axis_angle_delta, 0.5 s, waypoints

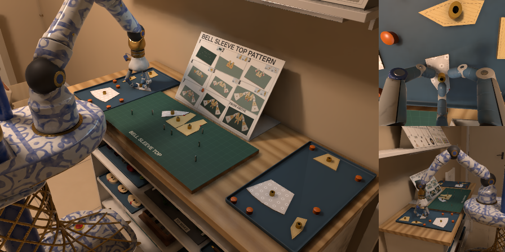R 518 204 8, 0 0 -100, 92 -40 1, 27, tips 0 -21 132, 18 10 133, -18 11 133. Base. Camera -215 -976 693, 55 63 -55, 75 -66 0

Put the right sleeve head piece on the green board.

position: 0.0 0.0 0.0; gripper: 0.9; thumb: 0.0 0.8 0.0; index: -0.9 -0.5 0.0; middle: 0.8 -0.5 0.0
base: 0.0 0.0 0.0
